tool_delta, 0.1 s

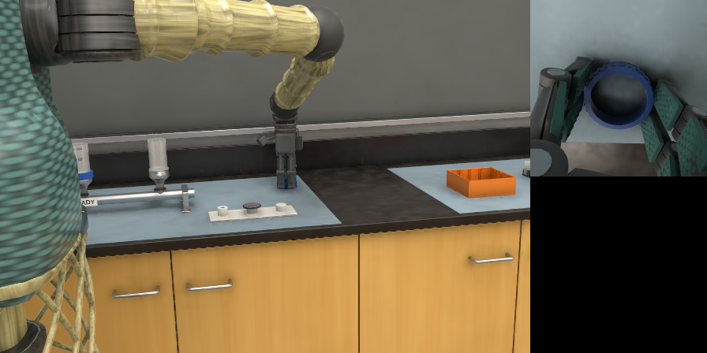R 49 434 1755, 0 100 0, 11 0 99, 58. Base. Camera 1357, -1 23 97, 100 4 0

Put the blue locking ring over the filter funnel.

R501499498500500500497 B500500500
